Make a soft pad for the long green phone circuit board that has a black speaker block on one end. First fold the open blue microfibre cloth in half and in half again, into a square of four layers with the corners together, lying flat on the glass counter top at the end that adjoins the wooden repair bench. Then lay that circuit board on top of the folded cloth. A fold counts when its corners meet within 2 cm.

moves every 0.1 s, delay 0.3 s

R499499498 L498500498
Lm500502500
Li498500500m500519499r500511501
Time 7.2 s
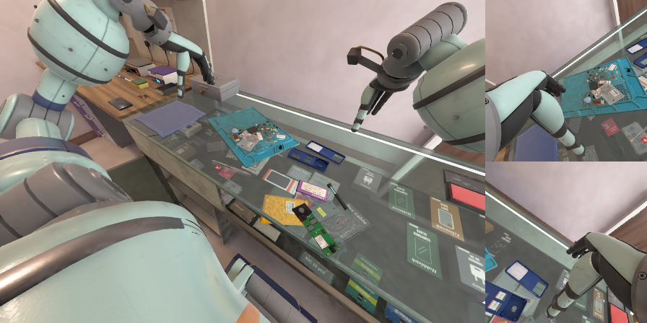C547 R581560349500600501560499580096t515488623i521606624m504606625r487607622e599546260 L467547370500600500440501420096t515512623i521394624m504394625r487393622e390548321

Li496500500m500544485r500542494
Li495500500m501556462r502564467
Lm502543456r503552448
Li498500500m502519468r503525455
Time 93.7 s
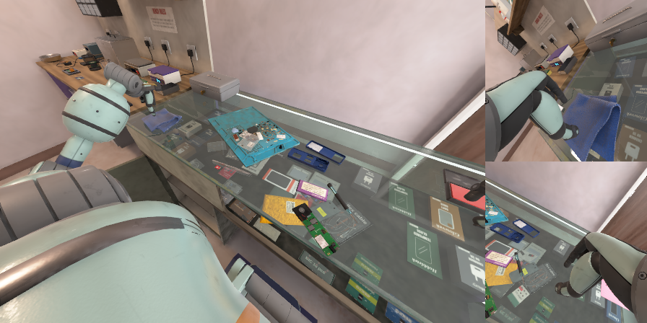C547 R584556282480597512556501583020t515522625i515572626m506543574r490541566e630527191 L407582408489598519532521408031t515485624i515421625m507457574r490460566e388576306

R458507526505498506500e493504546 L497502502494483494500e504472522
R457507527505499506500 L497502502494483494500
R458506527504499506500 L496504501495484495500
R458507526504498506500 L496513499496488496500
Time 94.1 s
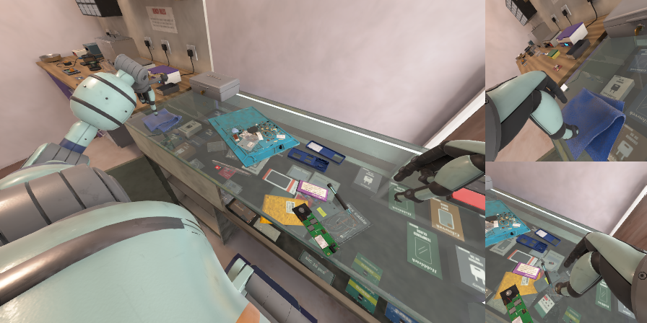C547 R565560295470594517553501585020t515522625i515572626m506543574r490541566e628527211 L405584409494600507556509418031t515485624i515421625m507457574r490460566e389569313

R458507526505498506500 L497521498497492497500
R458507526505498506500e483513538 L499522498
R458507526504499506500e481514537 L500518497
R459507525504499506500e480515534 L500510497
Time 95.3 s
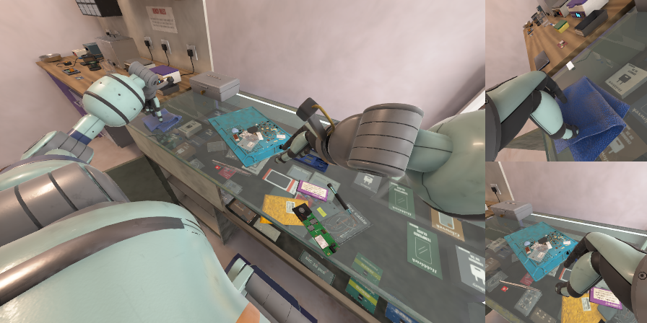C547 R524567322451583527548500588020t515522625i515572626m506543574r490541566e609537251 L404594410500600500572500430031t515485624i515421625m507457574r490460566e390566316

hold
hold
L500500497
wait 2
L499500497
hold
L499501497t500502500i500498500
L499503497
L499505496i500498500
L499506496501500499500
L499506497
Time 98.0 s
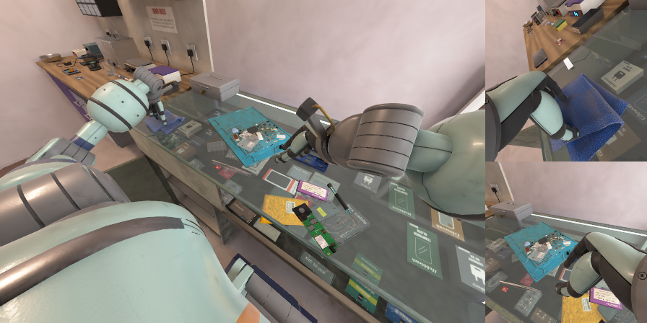C547 R524567322451583527548500588020t515522625i515572626m506543574r490541566e609537251 L412597405500600501572500431038t515490625i515416626m507457574r490460566e391571313

L528501475t501484498i502515499m500500497r500500497
L528501475t501483498i502517498m500500497
L528500475499500500500t501488498i501513498m500500497r500500497
L528499475t500496499i500504499m500500499r500500499
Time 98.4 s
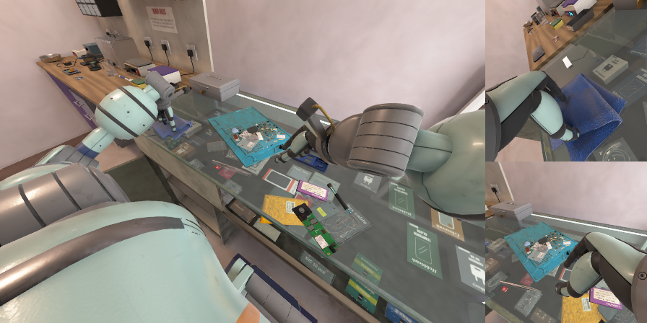C547 R524567322451583527548500588020t515522625i515572626m506543574r490541566e609537251 L425597394500600501572501431033t515486625i515419626m507457573r490460565e392575312

L527498475t500502501i500498501m500500501r500500501
L526499474t499510501i499491501m499500504r500500504
L525499474t499506501i499496501
L524499474t499507501i499494501
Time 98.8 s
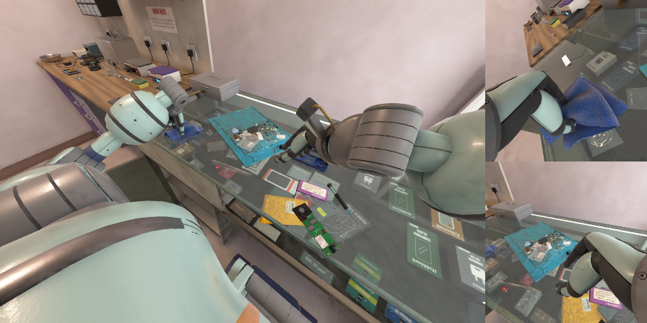C547 R524567322451583527548500588020t515522625i515572626m506543574r490541566e609537251 L438597384500600501572501431014t516474623i516432624m507457570r490460562e394576315

L526499475t500502501i500498501
L524499480t500504500i500494500
L518499484t500506500i500492500
L510499490499501499500t500509499i500490499
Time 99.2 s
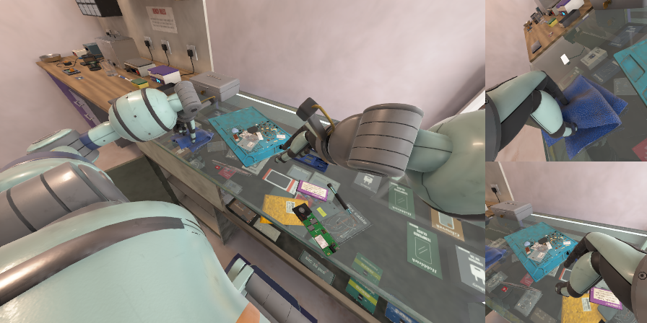C547 R524567322451583527548500588020t515522625i515572626m506543574r490541566e609537251 L450597373499600501572501430027t515482624i515423626m506457574r490460566e393559322

L503500495t500506500i500492499
R499499499 Li501495499
Li501498500
Li501500500e508505506
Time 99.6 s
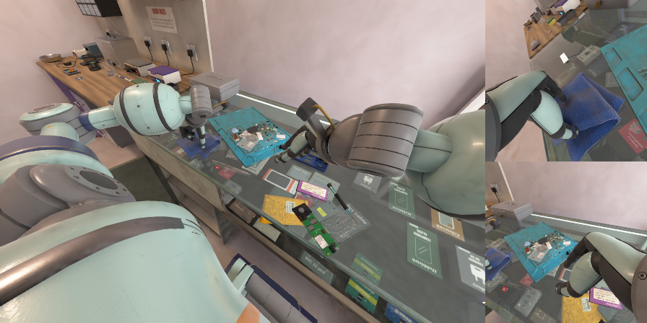C547 R524567322451583527548500588020t515522625i515572626m506543574r490541566e609537251 L457596368499600500572500430039t515489624i515414625m506457574r490460566e395552325

hold
L499500499t500494500i500507501
L500502497t501488499i500514500m501500497r500500497
L503502496t501482498i501520499e511510508
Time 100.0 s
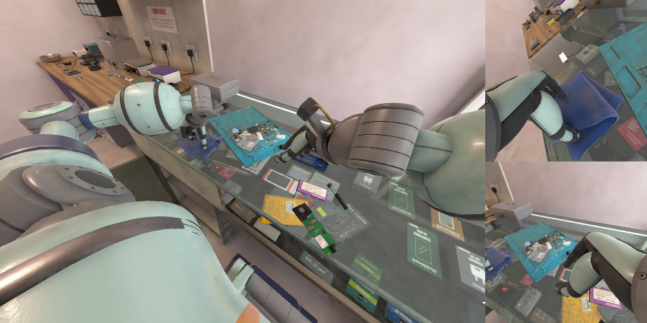C547 R524567322451583527548500588020t515522625i515572626m506543574r490541566e609537251 L458596368500600500572500430042t515491624i516411625m506457574r490460566e395550326

L504501495m500500497r500500497e512507509
L505500495m500500497r500500497e511507509
L504500495t500497500i500503500m500500497r500500497e511506509
L502497496t499500501i499501501m500500497e509503508
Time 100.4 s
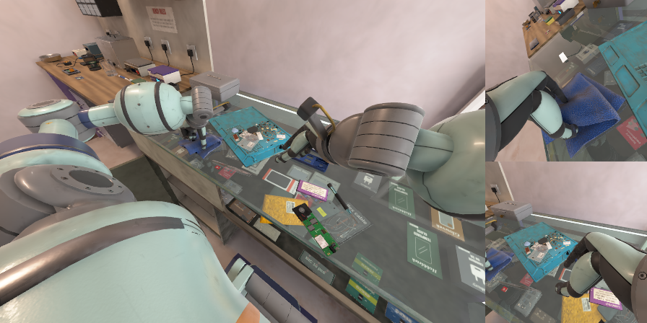C547 R524567322451583527548500588020t515522625i515572626m506543574r490541566e609537251 L459597367500600500572500430021t516477623i516426625m507457571r490460563e396550326

L500492498m500500497r500499498e510500508
L497487498t500493499i500507499m500499498e506495506
L494482496t501490498i501510498m500499498r500499498e503491504
L488484490t501493499i501506499m500499498r500499498e496491498
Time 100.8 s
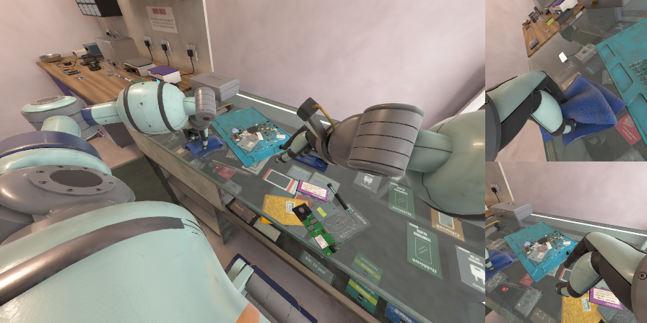C547 R524567322451583527548500588020t515522625i515572626m506543574r490541566e609537251 L461596365500600500571500430016t515474624i516430625m506457568r490460560e397548328

L482491484500501500500t500498500i500502500e490492492
L481498483500502500500i499500500
L484501486500502499500t499500500m500501502r500500501
L490501491m500501503r500501503
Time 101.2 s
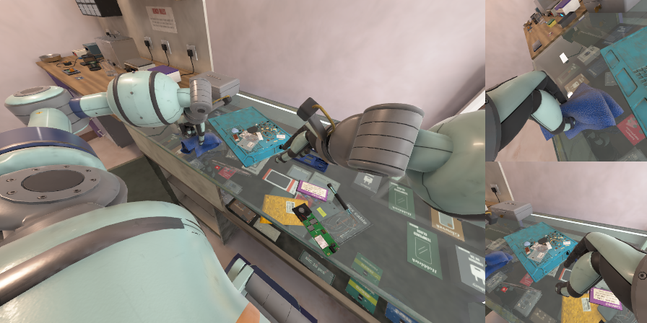C547 R524567322451583527548500588020t515522625i515572626m506543574r490541566e609537251 L457590363500600500571500430010t516470623i516434625m506455565r490458558e392542324

L496500496i500501500m500501504r500501504
Lt500500501m500500504
Li501500500r500500503
Lm500500503
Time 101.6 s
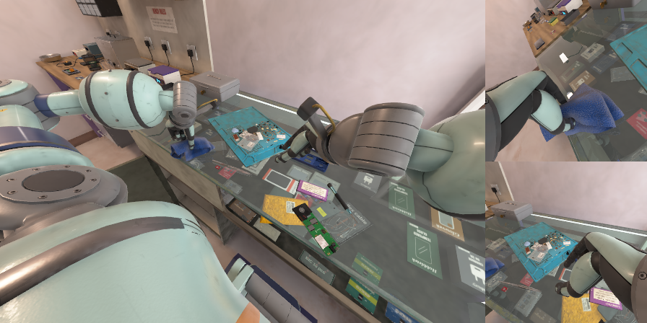C547 R524567322451583527548500588020t515522625i515572626m506543574r490541566e609537251 L452591358501600500570499428012t515472624i515432625m506456567r490459559e387538319

Li500501500
Li500502500m500500502r500501501
L504500503t501493498i501507499
L510500507t501487496i501513497m500500498r500500499
L515500510t502482494i502518495m500500497r500500497
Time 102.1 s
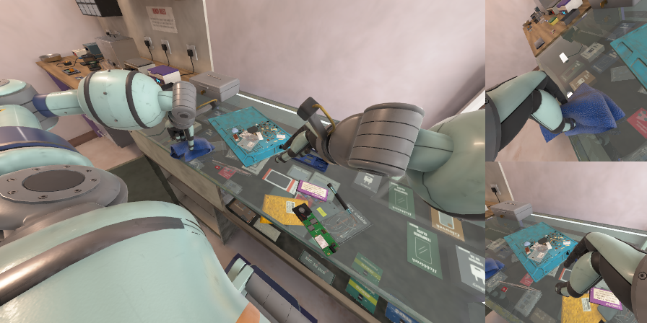C547 R524567322451583527548500588020t515522625i515572626m506543574r490541566e609537251 L452591358501600500570499428014t515473625i515431625m506457571r490459563e387538319

L517501511t501485495m500500497
L515504510t501486496m500500497r500500497
L512507508501499500500m500500497r500499497
L509510506t501486496i502513496m500500497
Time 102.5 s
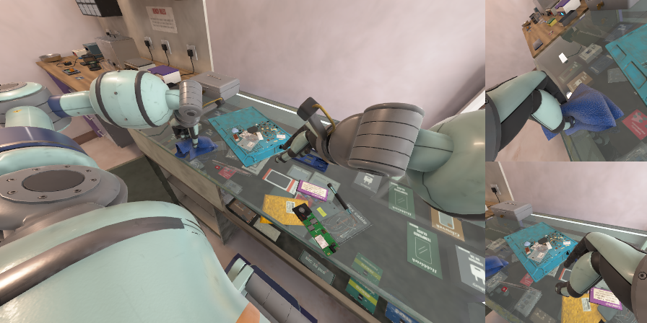C547 R524567322451583527548500588020t515522625i515572626m506543574r490541566e609537251 L457591361501600499570499428006t516468623i515437624m507457569r490459562e393543325

L506511505501498501500r500499498
L503507502t501490497i502510497r500500499
L501502500t500499499i500502499m500500502r500501504
L499500499t500508501i500494501m500500507r500502507
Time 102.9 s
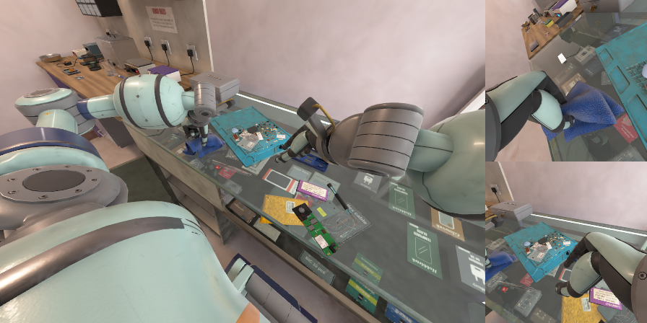C547 R524567322451583527548500588020t515522625i515572626m506543574r490541566e609537251 L462595365500600500571500429005t516467624i515437624m507457566r490459558e398547329

Lt499510501i499492501
Lt500509501i500493501r500500505
Lt500507500i500495500m499500502
Lt500502500m499500502
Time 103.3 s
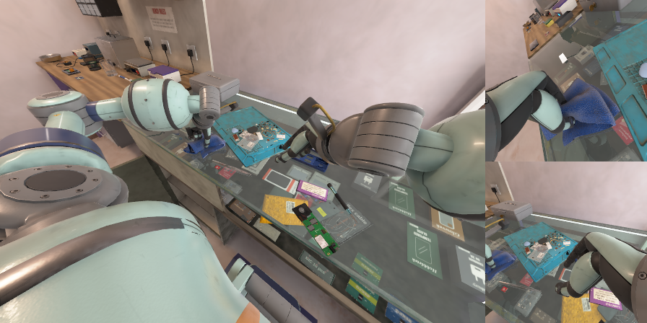C547 R524567322451583527548500588020t515522625i515572626m506543574r490541566e609537251 L463596366499600500571501430012t515472624i515433625m507457570r490460563e399548330

Lt500499500i500499500
Lt500501500i499496500
Lt500504500i499493500
Lt500505500
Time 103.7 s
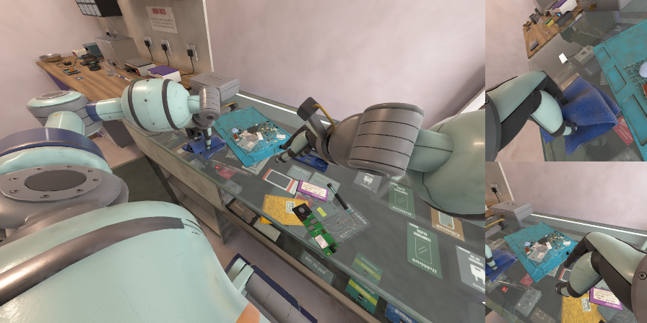C547 R524567322451583527548500588020t515522625i515572626m506543574r490541566e609537251 L463596366499600500571501430022t515479625i515426625m506457574r490460566e399548330

Li500495500
hold
Lt500501500
L499499499t500505500i500496500
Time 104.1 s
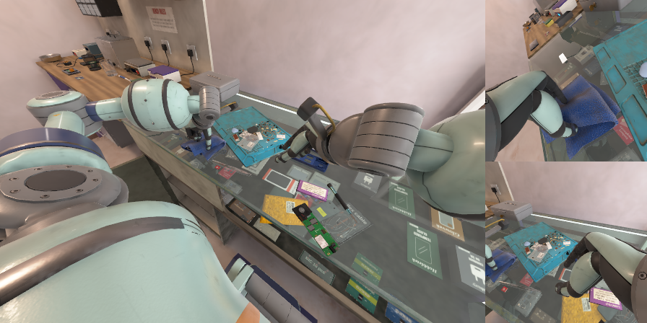C547 R524567322451583527548500588020t515522625i515572626m506543574r490541566e609537251 L463596366499600500571501430030t515483625i514420625m506457574r490460566e399548330

Lt500502500i500498500
L499498499t500505500i500495500
L499497499t500502500i500499500
L499491500t500505500i500497500e508497507
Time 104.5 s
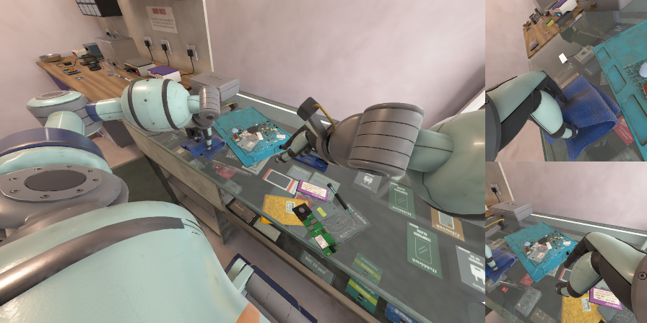C547 R524567322451583527548500588020t515522625i515572626m506543574r490541566e609537251 L463596366499600500571501430035t515486625i515417625m506457574r490460566e399548330

L499483500t500505500e509489508
L497478498e506486506
L494477496t501502500
L491481494
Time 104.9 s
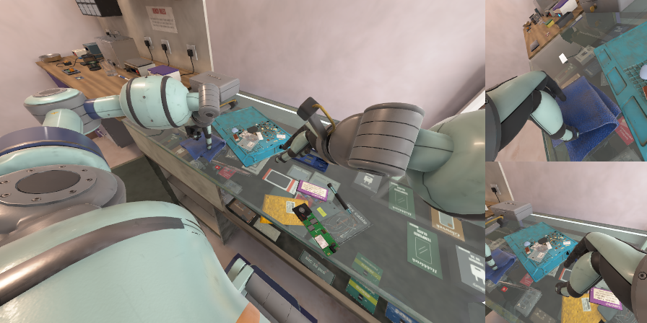C547 R524567322451583527548500588020t515522625i515572626m506543574r490541566e609537251 L463592366499600501571501430040t514491625i515414625m506457574r490460566e399544330

L488488492
L489494493
hold
L498499499
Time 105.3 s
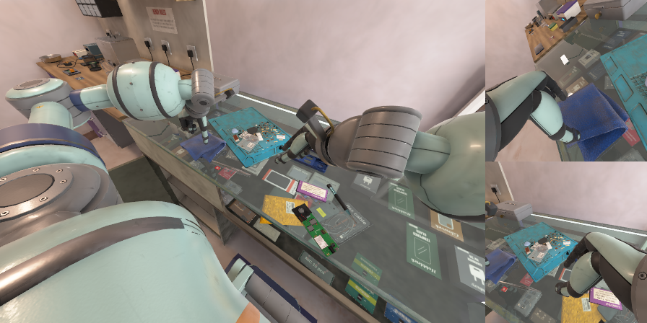C547 R524568322451583527548500588020t515522625i515572626m506543574r490541566e609538251 L460585364500600501571501430042t515493625i515414625m506457574r490460566e396540327

hold
L499499499
hold
hold
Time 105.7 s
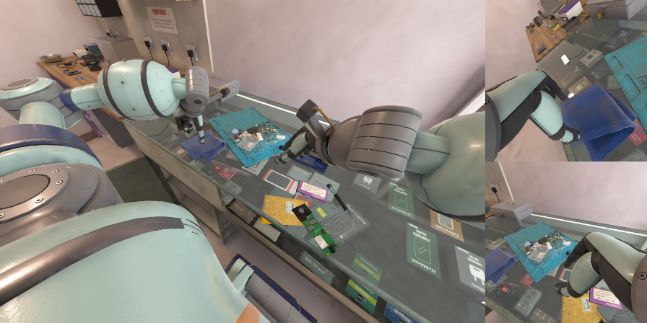C547 R524568322451583527548500588020t515522625i515572626m506543574r490541566e609538251 L458585363500600501571501430042t515493625i515414625m506457574r490460566e394540326

L499499498
Le507497506
L499499499
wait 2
L498500498499501499500i501501500
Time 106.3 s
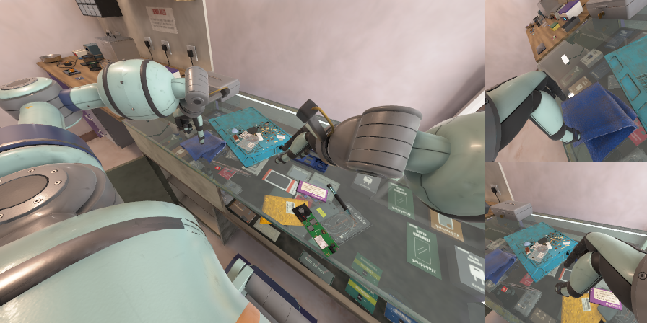C547 R524568322451583527548500588020t515522625i515572626m506543574r490541566e609538251 L458585363500600501571501430042t515493625i515414625m506457574r490460566e394540326

L496502496499503499500t500496500i501504500
L495504494t500493500i500508500
L494506493t500490500i500510500
L494507493t500490500i500511500
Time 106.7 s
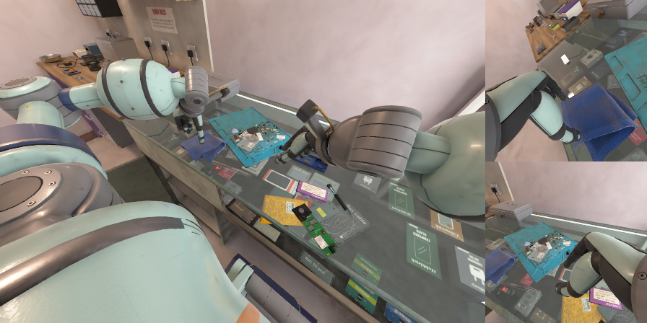C547 R524568322451583527548500588020t515522625i515572626m506543574r490541566e609538251 L458585363500600500571500429042t515493625i515414625m506457574r490460566e393540325

L494507493t500491500i500505500
L494506493t500493500i500505500
L494505493t500497500i500504500
L495504494t500500499i500502500
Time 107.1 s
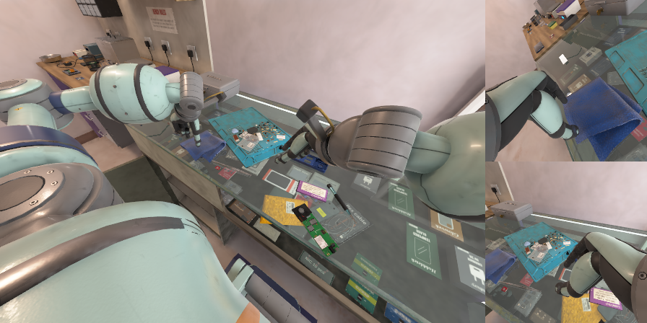C547 R524568322451583527548500588020t515522625i515572626m506543574r490541566e609538251 L456588360500600500570500428026t515482625i515425626m506457574r490460566e390540322

L496503496t500495499i500507499m500500499r500500499
L497503497t500499500i500502500m500500501
L498502497t500496500i500505499m500499500
L498503498t500501500i500499500m500499501
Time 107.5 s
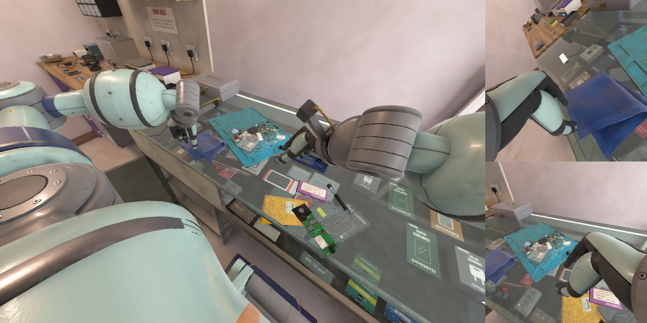C547 R524568322451583527548500588020t515522625i515572626m506543574r490541566e609538251 L454590358500600500570500428020t515478624i516429626m506457574r490460566e389540320

L499506499t500503500i500497500r500500501
L499509499i499496500
L499511499
L499512499
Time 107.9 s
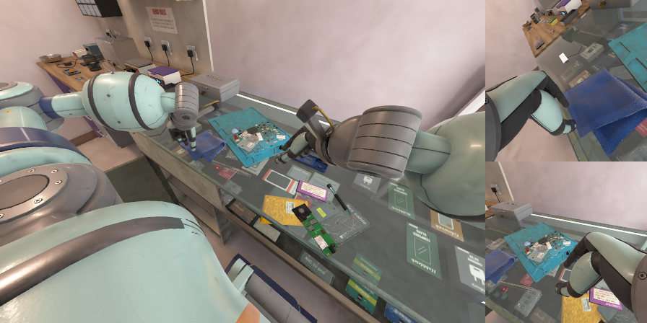C547 R524568322451583527548500588020t515522625i515572626m506543574r490541566e609538251 L453592357500600500570500428016t515475624i516432625m506456574r490460565e388540320

L499511499
L499509499
L499506499
hold
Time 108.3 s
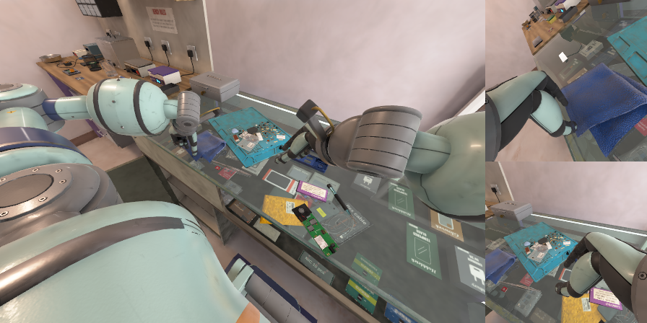C547 R524568322451583527548500588020t515522625i515572626m506543574r490541566e609538251 L453597357500600500570500428021t515478624i515429625m506456574r490460566e389540320

Li500499501
hold
hold
hold
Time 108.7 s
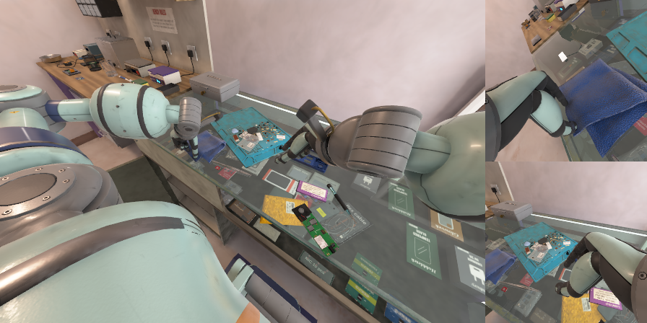C547 R524568322451583527548500588020t515522625i515572626m506543574r490541566e609538251 L453599357500600500570500428021t515478624i515429626m506456574r490460566e389541320

L500501499
hold
L499502499
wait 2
Lt500499500i500502500
Lt500495500i500504500
L500502499t500494499i500507498m500500499r500500499
Lt501488498i502513497m500500497r500500497
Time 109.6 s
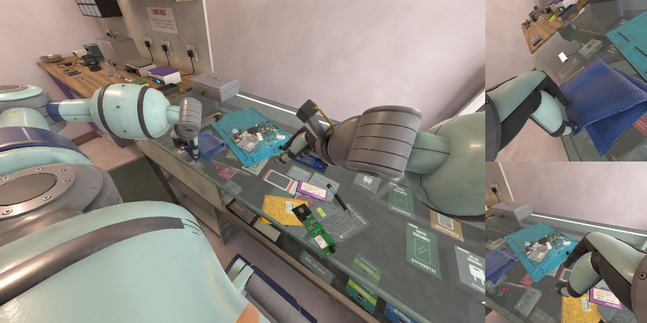C547 R524568322451583527548500588020t515522625i515572626m506543574r490541566e609538251 L453599357500600500570500428021t515478624i515429626m506456574r490460566e389541321

Lt501484496i502517495
L499500499m500500497r500500497
L499501499i501508498m500500497r500500497
Lt500497500i500502501m500500497r500500497
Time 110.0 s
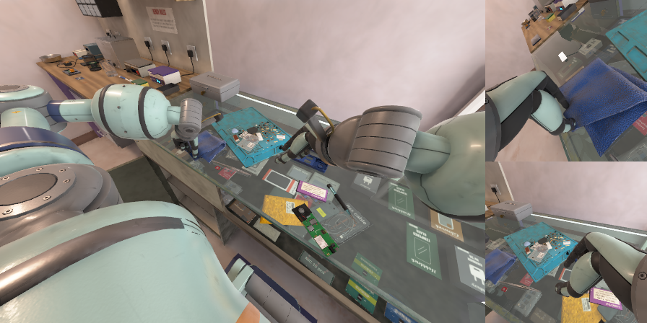C547 R524568322451583527548500588020t515522625i515572626m506543574r490541566e609538251 L453600357500600500570500428003t516467623i517441623m506456572r490460564e389541321

L499501499t500501500i500499501m500500497r500500497
L499501499t499501501i499499501m500500497r500500497
Lt499501501i499498501m500500497r500499498
L499502499t499502501i499497501m500500499
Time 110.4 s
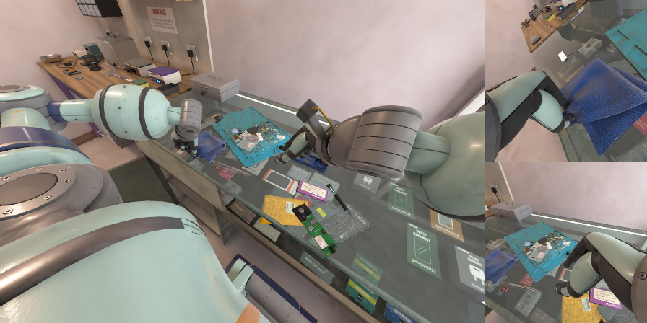C547 R524568322451583527548500588020t515522625i515572626m506543574r490541566e609538251 L453600357500600500570500428000t516464622i517444623m506456568r490460561e389541321

Lm500500501r500499501
Li500497501m500500503r500500502
Lt500503501m500500502r500500503
Li500497501m500500502r500501503
Li499496502m500500506r500501506
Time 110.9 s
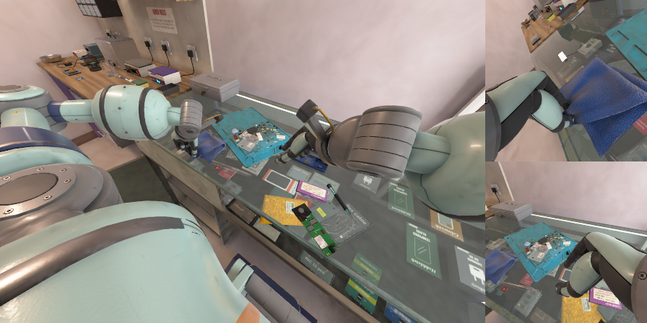C547 R524568322451583527548500588020t515522625i515572626m506543574r490541566e609538251 L453600357500600500570500428001t515465623i516443624m506456567r490459560e389541321

Lt499499501i499499502
Lt500501501i499498501
Lt500495499i500502499m500500501r500499500
Lt501488496i502510496m500500497r500500497
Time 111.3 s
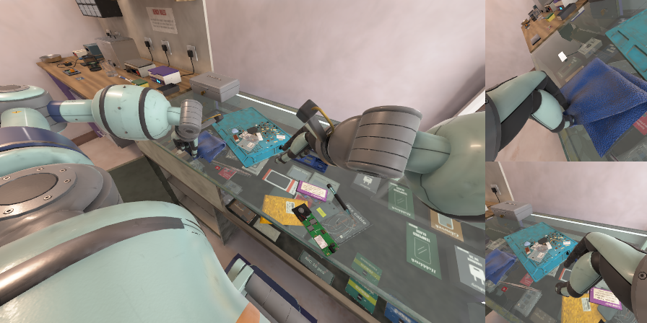C547 R524568322451583527548500588020t515522625i515572626m506543574r490541566e609538251 L453600358500600500570500428002t515466623i516442625m506456573r490460565e389541321

L498502499t502483495i503514495
Lm500500497r500500497
Lm500500497r500500497
Lm500500497r500500497
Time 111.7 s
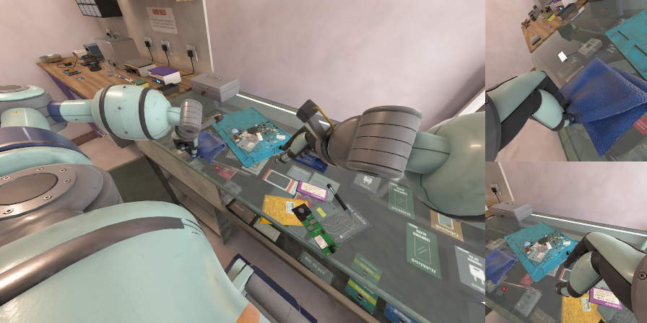C547 R524568322451583527548500588020t515522625i515572626m506543574r490541566e609538251 L453600357500600500570500428000t516463623i517445624m506456572r490460564e389541321

Li501513495m500500497r500500497
Lm500500497r500500497
Lm500500497
L499502499t501486495m500500497r500499497
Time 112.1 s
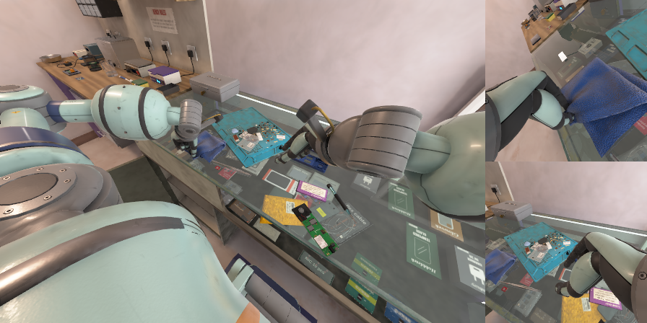C547 R524568322451583527548500588020t515522625i515572626m506543574r490541566e609538251 L453600357500600500570500428000t516462623i517444624m506456568r490460560e389541321

Lm500500497
hold
Rt500501500i500499500 L499501499m500499498r500499499
L499494499
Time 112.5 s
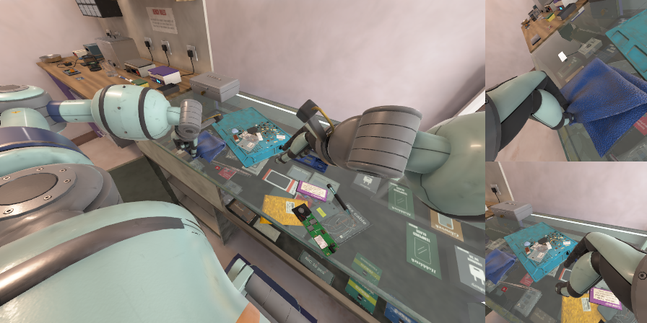C547 R524568322451583527548500588020t515522625i515572626m506543574r490541566e609538251 L453600357500600500570500428000t516462623i517445624m506456564r490459557e389541321

L499486499500501500500r500498499
L499485500501505499500
L499488501501510498500
L499491502501513496500
R497500499 L500494503501516495500
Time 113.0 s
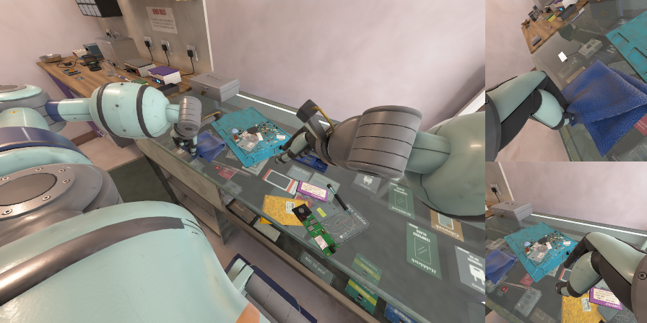C547 R524568322451583527548500588019t515523625i515571626m506543574r490541566e609538251 L453597357500600500568500427000t516462624i517444624m506455563r490457556e388540319

R490503504501500501500 L500495503501518495500
R482506509501500502500 L499495503502518494500
R472509515502500503500 L499495503502517494500
R464512520503500504500e477518521 L499495503501517494500
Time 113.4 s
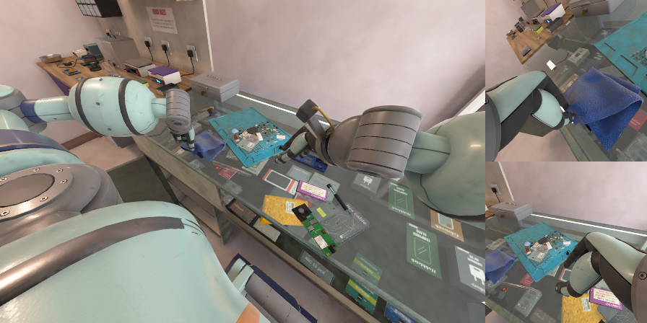C547 R523568322450582527548500588019t515523625i515571626m506543574r490541566e608538252 L454594359506600500551497414000t516462624i516444624m506455563r490456555e381538311

R461514522503500505500e473518522 L500495504501518494500e494500489
R460513523503500505500e471519521 L500495504501518495500e494502491
R460514522503500505500e470519519 L500495503501518495500
R463512520503500504500 L500494503501517494500
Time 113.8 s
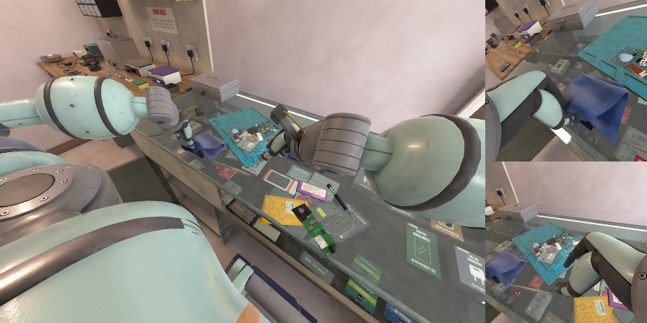C547 R511573330446579530548500588019t515523625i515571626m506543574r490541566e597544262 L454592360514599500527496404000t517462624i516444624m506455563r490456555e375536300

R467513517502500504500 L499494503501517494500i502513495
R472512515502501503500 L500494503501518494500
R474513513 L500495504501517495500
R474513513501500502500e479510507 L500495504502516495500
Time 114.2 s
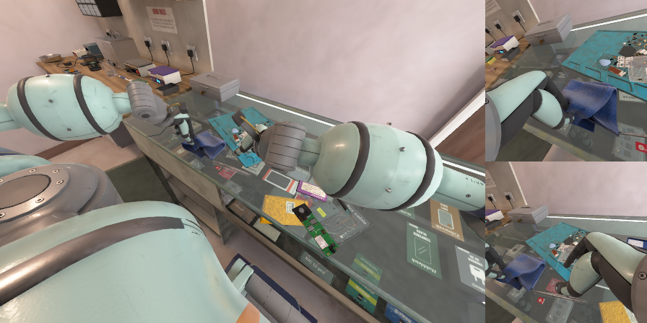C547 R494578340441574532548500588019t515523625i515571626m506543574r490541566e583551270 L455589362521598496500496400000t517462624i516445624m506455563r490456555e372535292

R474513513501500502500 L499496502501512496500
R475513512501500502500 L499497501501508497500
R479511509501500501500
R484508507501500501500 L499499499500502500500
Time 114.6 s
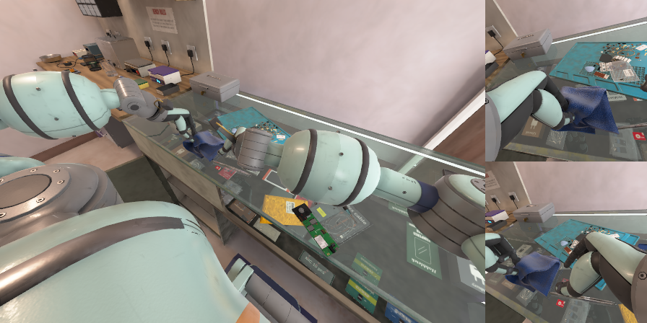C547 R482584347438571533548500588019t515523625i515571626m506543574r490541566e572556274 L456587364527596493475499403000t517462624i516445624m506455563r490456555e371535288

R491504504 L499499499500501500500
L499500499
hold
R500499498
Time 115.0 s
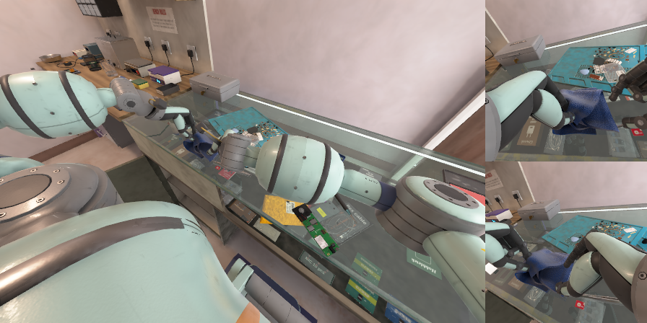C547 R474588351437570534548500588019t515523625i515571626m506543574r490541566e565559275 L456587364528596491470500405000t518462624i516445624m506455563r490456555e371535288

hold
L499499499
R499503502t500499500
R497510507e497503500
